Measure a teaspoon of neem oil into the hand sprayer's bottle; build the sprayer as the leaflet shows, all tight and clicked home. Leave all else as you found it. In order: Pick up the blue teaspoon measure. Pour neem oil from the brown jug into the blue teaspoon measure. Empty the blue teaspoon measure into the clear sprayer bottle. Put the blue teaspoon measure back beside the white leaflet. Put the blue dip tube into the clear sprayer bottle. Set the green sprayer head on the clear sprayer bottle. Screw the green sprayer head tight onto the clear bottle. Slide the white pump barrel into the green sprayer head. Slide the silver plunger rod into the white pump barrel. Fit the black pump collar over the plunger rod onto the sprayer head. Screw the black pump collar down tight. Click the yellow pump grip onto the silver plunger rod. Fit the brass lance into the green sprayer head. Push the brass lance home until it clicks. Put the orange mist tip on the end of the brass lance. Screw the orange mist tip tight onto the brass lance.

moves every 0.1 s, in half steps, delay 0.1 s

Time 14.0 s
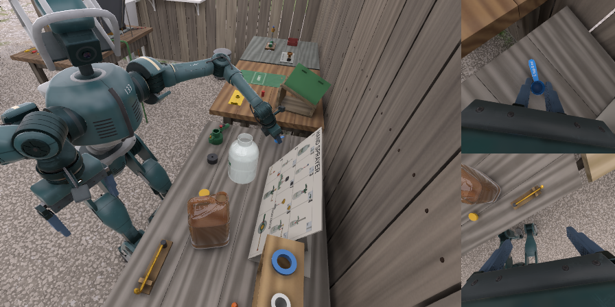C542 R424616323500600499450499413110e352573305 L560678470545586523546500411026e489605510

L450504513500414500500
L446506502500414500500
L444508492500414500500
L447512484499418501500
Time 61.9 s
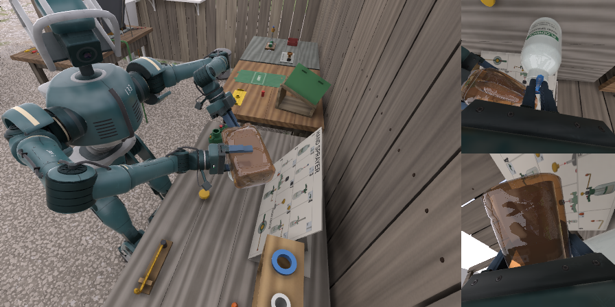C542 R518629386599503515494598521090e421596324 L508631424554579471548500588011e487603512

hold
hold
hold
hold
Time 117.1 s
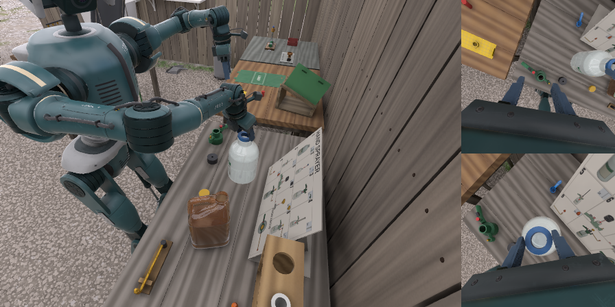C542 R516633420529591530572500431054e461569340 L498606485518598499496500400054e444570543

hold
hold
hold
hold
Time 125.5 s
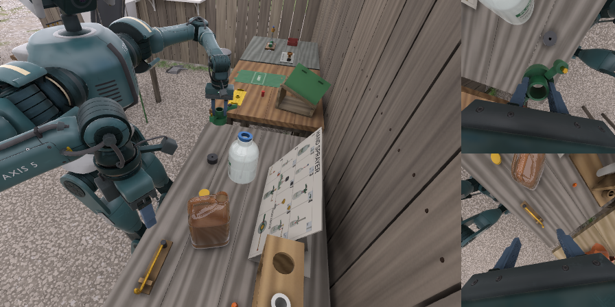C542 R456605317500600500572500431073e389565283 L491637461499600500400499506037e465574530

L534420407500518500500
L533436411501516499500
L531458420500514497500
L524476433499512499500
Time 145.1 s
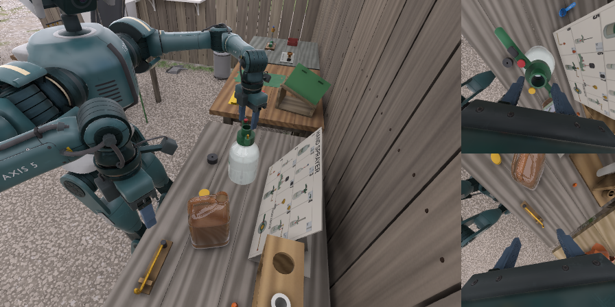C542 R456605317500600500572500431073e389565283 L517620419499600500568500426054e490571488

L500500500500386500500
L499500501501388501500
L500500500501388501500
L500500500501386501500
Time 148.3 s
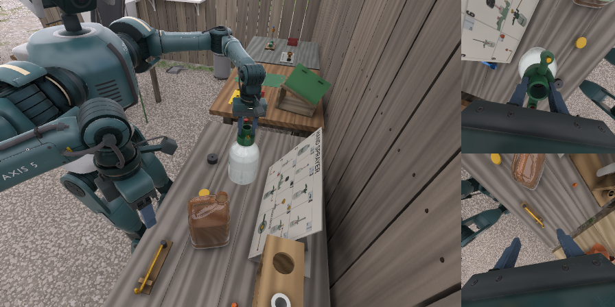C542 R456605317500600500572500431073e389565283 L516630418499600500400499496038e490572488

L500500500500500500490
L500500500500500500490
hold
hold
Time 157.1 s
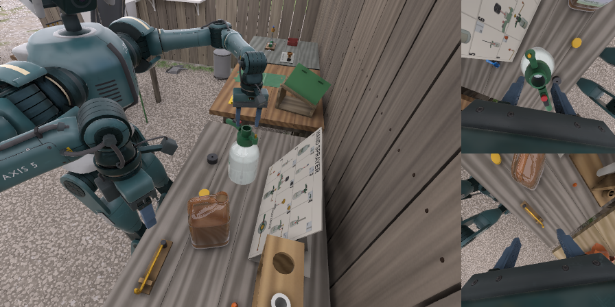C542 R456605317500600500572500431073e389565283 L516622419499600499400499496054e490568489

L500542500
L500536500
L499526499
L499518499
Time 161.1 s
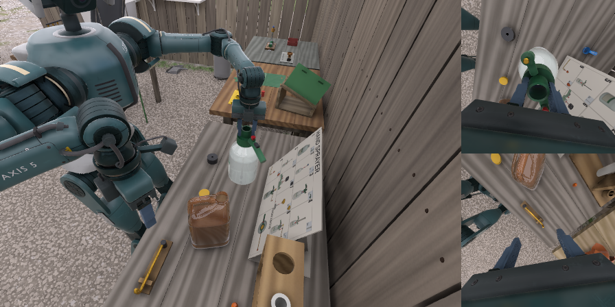C542 R455605317500600500572500431073e389565283 L516632418500600500599500484037e490575488

L500510500496600502500
L500510500496600502500
L500512500497600500500
L500500500500492500500
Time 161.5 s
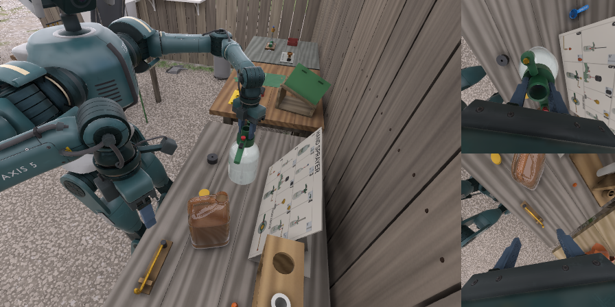C542 R455605317500600500572500431073e389565283 L516632418500600500564500424037e490575488

hold
hold
L501500501
hold
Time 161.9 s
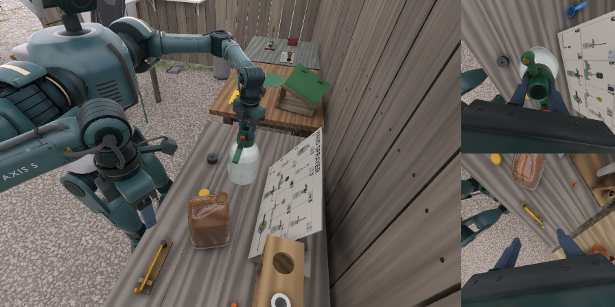C542 R456605317500600500572500431073e389565283 L516632418500600500567500426037e490576488

hold
hold
hold
hold
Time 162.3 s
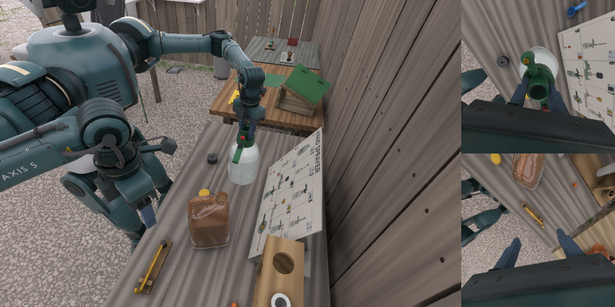C542 R456605317500600500572500431073e389565283 L516632418500600500567500426037e490576488

hold
hold
hold
hold
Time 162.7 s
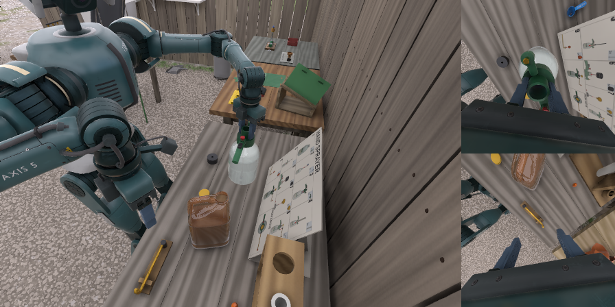C542 R456605317500600500572500431073e389565283 L516632418500600500567500426037e490576488

hold
hold
hold
hold
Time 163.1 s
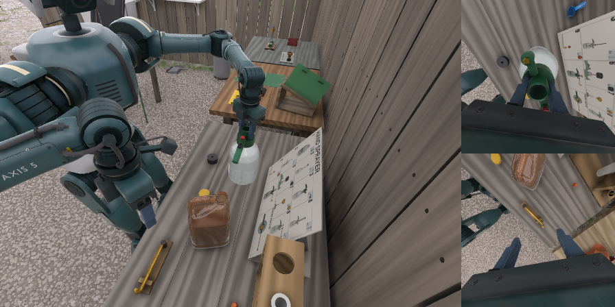C542 R456605317500600500572500431073e389565283 L516632418500600500567500426037e490576488

hold
hold
hold
hold
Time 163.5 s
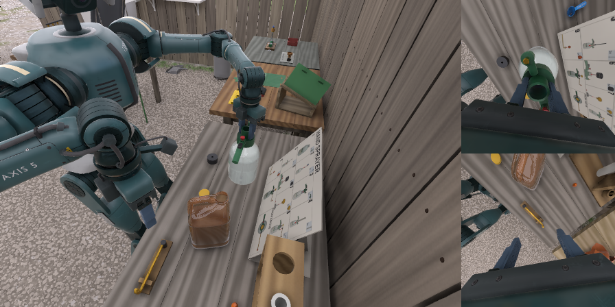C542 R456605317500600500572500431073e389565283 L516632418500600500567500426037e490576488

R513500509503504497506
R529502524505508494511
R551506547511516488500
R566508570513522482506
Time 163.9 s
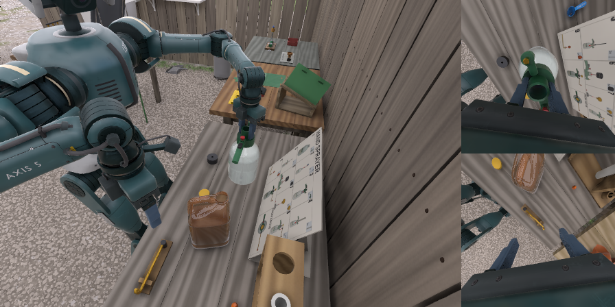C542 R458605319502600502571500429084e391564283 L516632418500600500567500426037e490576488

R579512595516528477500
R582516611520532472505e566486514
R579520624520534469500e570486518
R569520629519534468506e577488525
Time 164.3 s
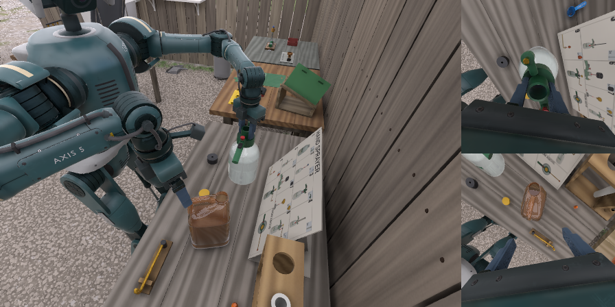C542 R473608337518598512556499417095e404562285 L516632418500600500567500426037e490576488

R562524633516534465500e589494533
R558526632513532466503e604494550
R552530632511532467500
R548532634510534466500
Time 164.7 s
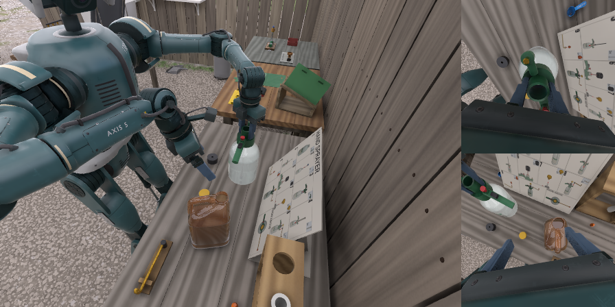C542 R487613364543589514534499406104e422559293 L516632418500600500567500426037e490576488

R541536630508534464500
R538540630506532462500
R533544626504532463500e612552653
R527548621501532463500e593560662
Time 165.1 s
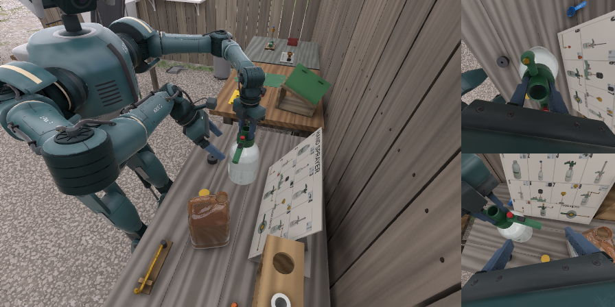C542 R494619388563577507513499401104e449565314 L516632418500600500567500426037e490576488

R518554607500530465500e565566663
R509558593499528469500e539566653
R503556573498524473500
R499546557496520478500
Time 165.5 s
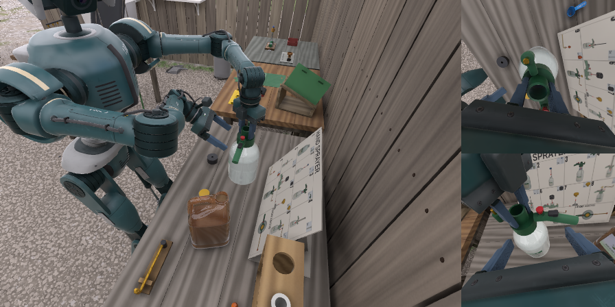C542 R499632413581558490488499401104e463578347 L516632418500600500567500426037e490576488

R496538534498514485500
R498524520498508490500
R498512509
hold
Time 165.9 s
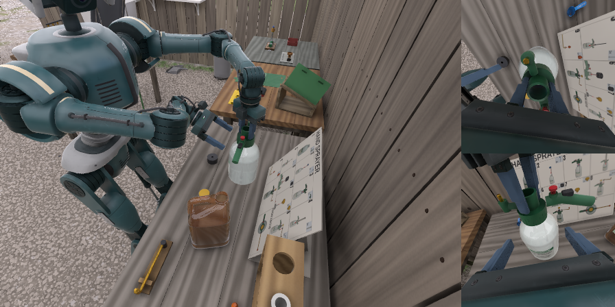C542 R499640422586547479477500403104e463587363 L516632418500600500567500426037e490576488

R500502500
hold
hold
hold
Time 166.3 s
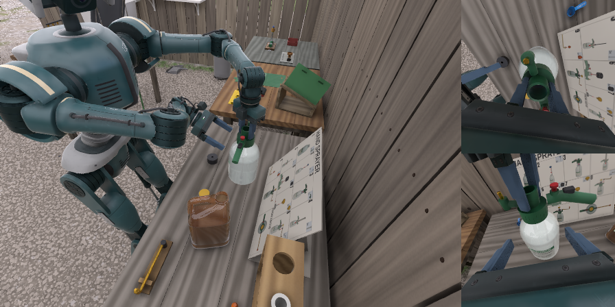C542 R499640422586547479477500403104e463587364 L516632418500600500567500426037e490576488

hold
hold
R510500498
R520504496
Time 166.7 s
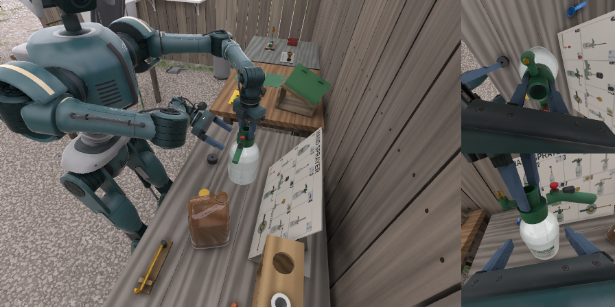C542 R499640422586547479477500403104e463587364 L516632418500600500567500426037e490576488

R535508492
R546512488e501496490
R555512485e501496490
R555510485e501496490
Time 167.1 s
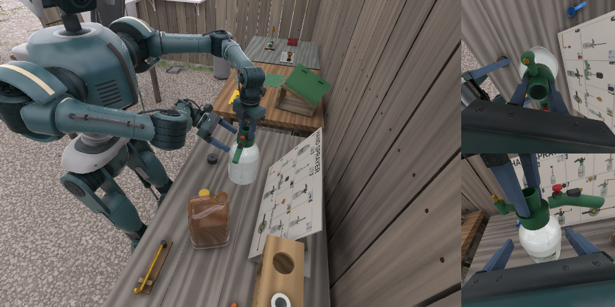C542 R506642421586547479476500403104e463587362 L516632418500600500567500426037e490576488

R548510487e501496493
R542510490
R531514493
R518518495
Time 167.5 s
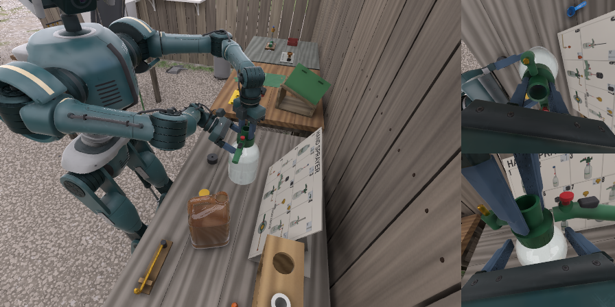C542 R516644418586547479476500403104e463587361 L516632418500600500567500426037e490576488

R507516498
R500510500
R500508500
hold
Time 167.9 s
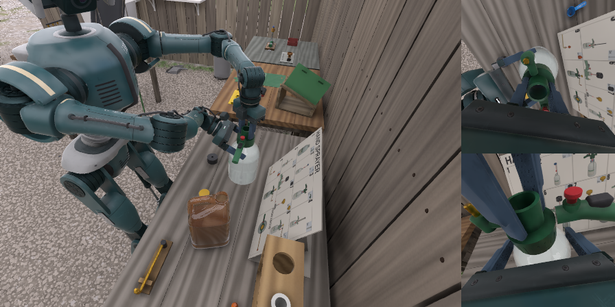C542 R518646418586547480477501403104e463588361 L516632418500600500567500426037e490576488

hold
hold
hold
R500508500
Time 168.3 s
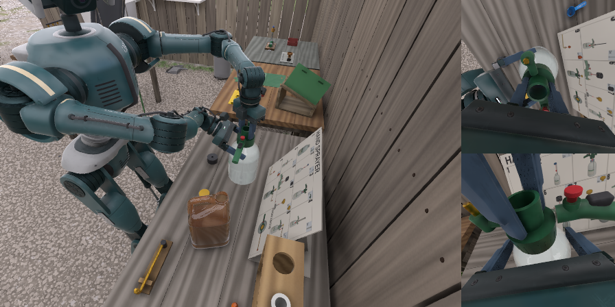C542 R518647418586546479477500403105e463589361 L516632418500600500567500426037e490576488

R500514500
R500518500
R499520499
R499522499
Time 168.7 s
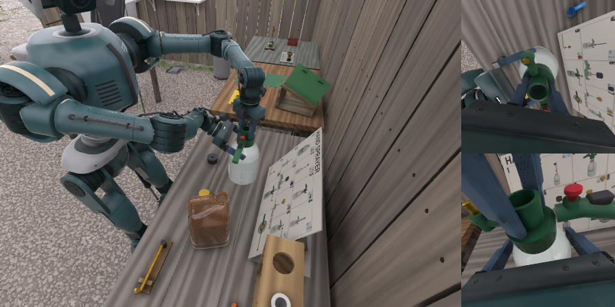C542 R519647418587546479476500403106e463589362 L516632418500600500567500426037e490576488

R499522499
R499524499500500506496
R499524499500500506509
hold
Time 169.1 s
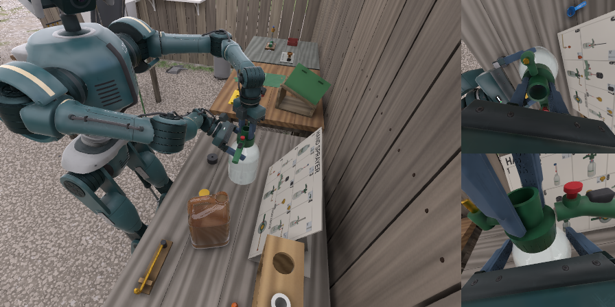C542 R519647418587545479476500403106e463590362 L516632418500600500567500426037e490576488

R500522500500500506509
hold
R499518499503500506509
hold
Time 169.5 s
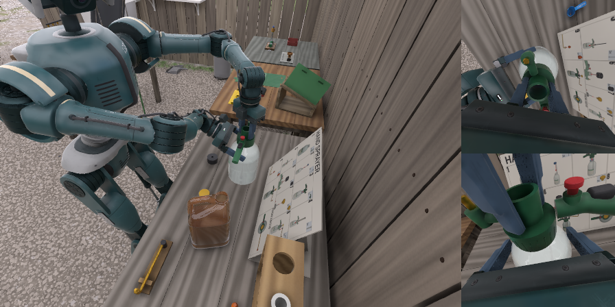C542 R519648418587544479476500403109e462590362 L516632418500600500567500426037e490576488

hold
R500514500500500506509
R500518500
R499520499 L501500501500502500500
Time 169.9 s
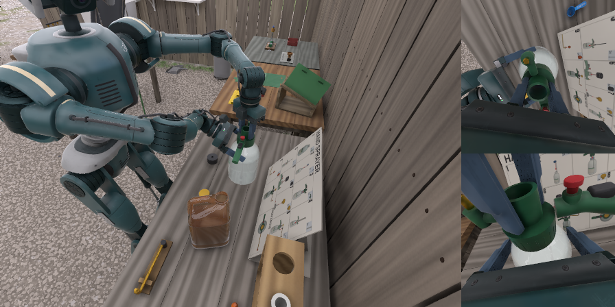C542 R519649418587545479476501403110e462591362 L516632418500600500567500426037e490576488

R499524499 L501500501500506500500
L501500501500510500500
R499526499 L501500501500514500500
L501500501500516500500
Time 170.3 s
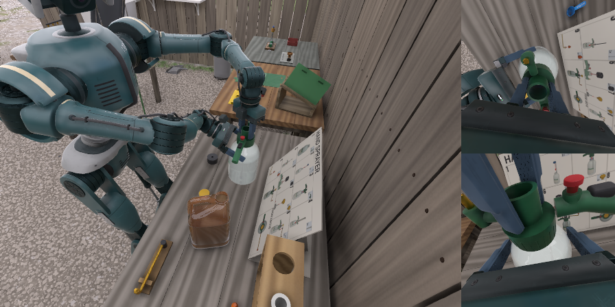C542 R518649418587544479476501403110e462591362 L516632418500600500566500425037e490576488

hold
hold
hold
hold
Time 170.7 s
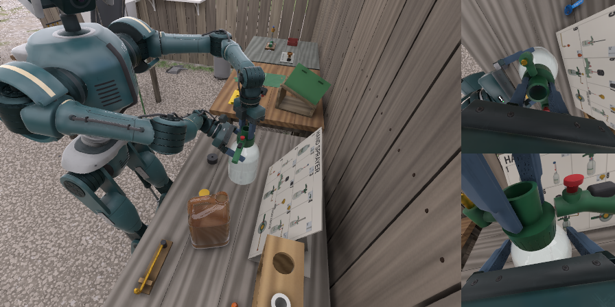C542 R518649418587544478476501403110e462591362 L517632418500600500563500422037e490576488

L500500500500510500500
L500500500500512500500
L500500500500512500500
hold
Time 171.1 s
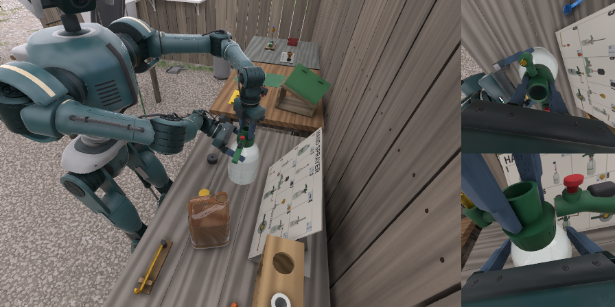C542 R518649418587544478476501403110e462591362 L517632419500600500561500421038e490576488

hold
hold
hold
hold
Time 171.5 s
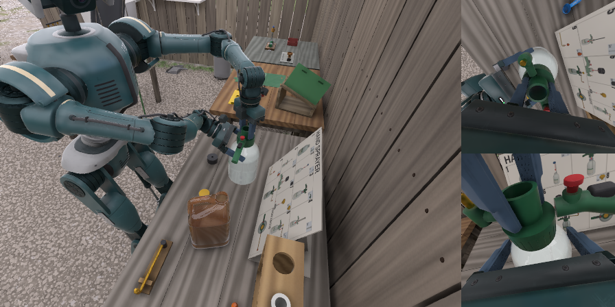C542 R518649418587544478476501403110e462591362 L517632419500600500560500420037e490576488

hold
hold
hold
hold
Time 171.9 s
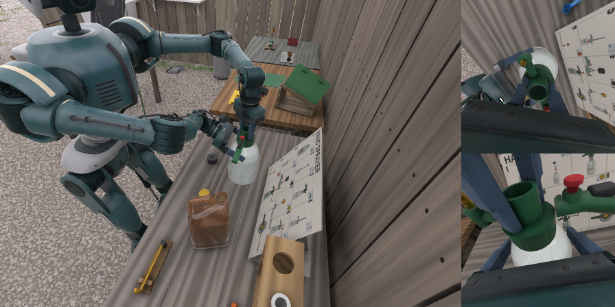C542 R518649418587544478476501403110e462591362 L517632419500600500560500420037e490576488

hold
L503502500500500500500
hold
hold
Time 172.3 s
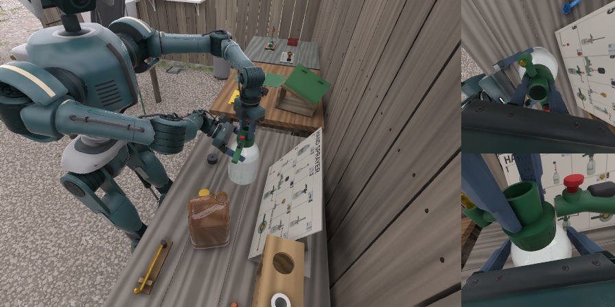C542 R518649418587544478476501403110e462591362 L517632419500600500560500420037e490576488

hold
L503502500500500500510
L503502500500500500506
hold
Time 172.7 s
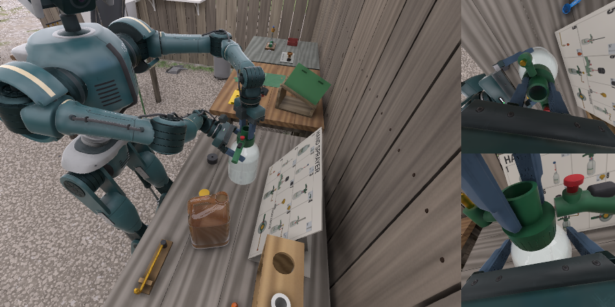C542 R518649418587544478476501403110e462591362 L517632419500600500560500420037e490576488

hold
L503502500500500500513
hold
hold
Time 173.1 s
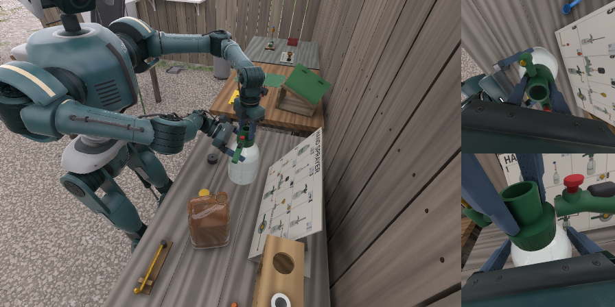C542 R518649418587544478476501403110e462591362 L517632418500600500560500420043e490576488

hold
R500526500502498507490
R500524500 L503500500499502501500
R500518500 L500496500500504503500
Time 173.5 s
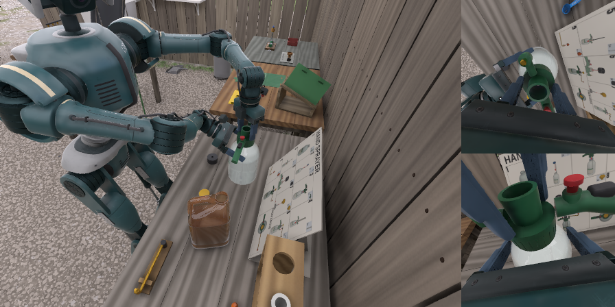C542 R518649418587544478476501403110e462591362 L516632418500600500560500420056e490576488

R500508500 L500482500501504501500
R500494500 L500464500
R497478500 L498444509
R493458502 L492430523
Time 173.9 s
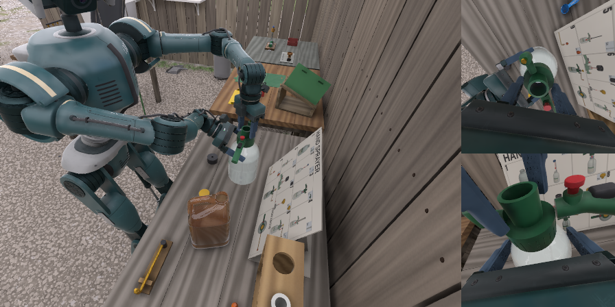C542 R519649418586547479476501403110e462591362 L516628419499600500558501419056e490574488

R478448507 L483428547
R458456510500500497506e504476501 L475432572
R438474514e503482506 L469442599
R428478516500500500497 L464452616
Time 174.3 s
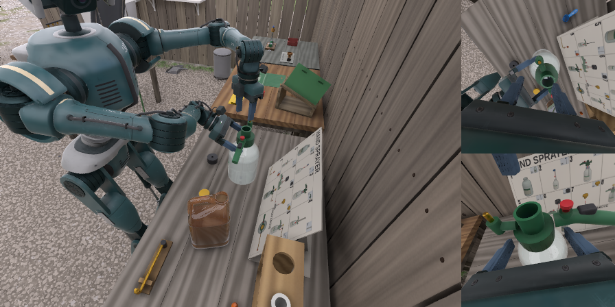C542 R514640419586547480476501403106e463586360 L513614428500600500558500419056e487568497

R434470504500502503500 L460460626
R448456485500504506500 L458466628
R477440457502506510497 L461478622
R499430431502508513500e499452428 L463488613
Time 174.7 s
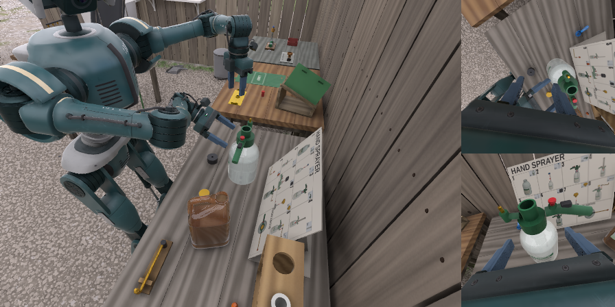C542 R501634419585549479476500403103e464584359 L505605453500600500559500419056e475566519

R516426406503508514497 L467498598
R527428391505508515500 L473506579
R531438381506510517497e464456380 L482512554
R532446374505510515500e454458384 L490512534500500500500e467500521
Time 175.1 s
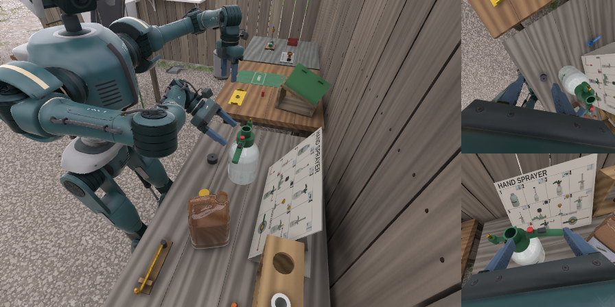C542 R503619401578558476471500404097e462574340 L498603473500600500559500419056e460569534

R532456371505510515497e445468392 Le483496512
R532462371505510515500e439474401 L499500504
R533470367506510517497
R534474368506508517500
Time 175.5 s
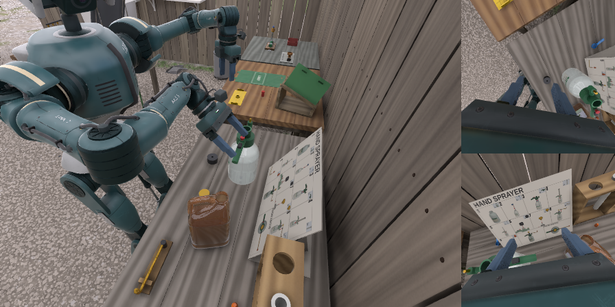C542 R509609375569567474465500406091e451567317 L497605478500600500558500419056e455569537

R534480366505508515497 L500502500
R531486366505510515500e444492448
R531492363506510517497
R531496366508510515500
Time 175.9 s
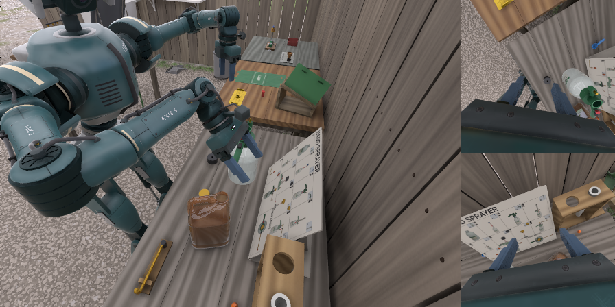C542 R517604347559576473459499409085e438565302 L497605478500600500558500419056e455569537

R531504366506508514497
R530510364506508514500
R530520367508508515497e494502495
R529528371508510515500
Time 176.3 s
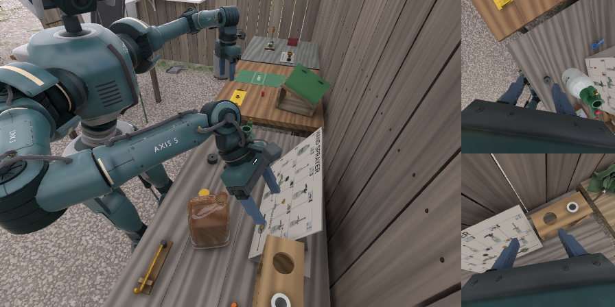C542 R524605319549583474454499411079e431567297 L497605478500600500559500419056e456569537

R526538380506508514497
R521550394506508511500
R518552416505506510497
R513548439503506508500
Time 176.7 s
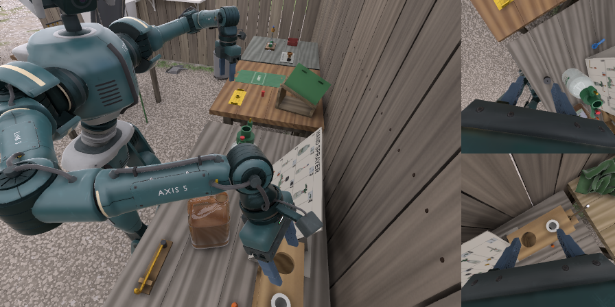C542 R529612294538589476448499414073e433569298 L497605478500600500559500419056e455569537

R510538463503504506497
R506528479502502504500
R502514491500500503497
R500504497
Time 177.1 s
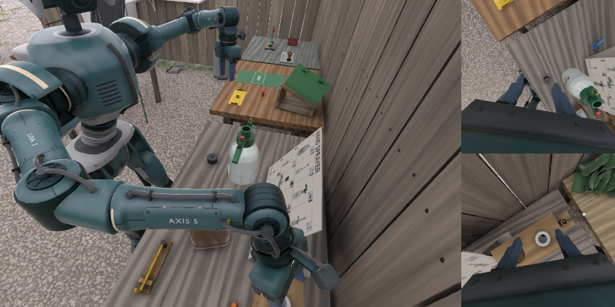C542 R532620284533592478446499416067e438573302 L497605478500600500559500419056e455569537

R500500500499500499497
hold
R500502500500500500497
hold
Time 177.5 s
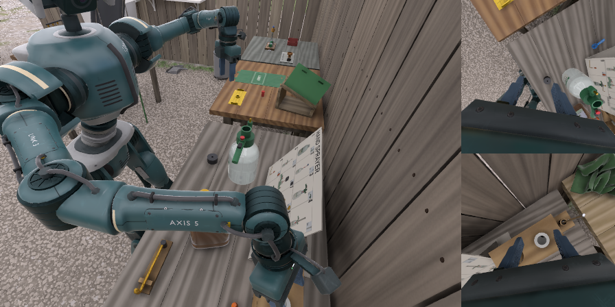C542 R532621283533592477446499416061e438573302 L497605478500600500559500419056e455569537

hold
hold
hold
hold
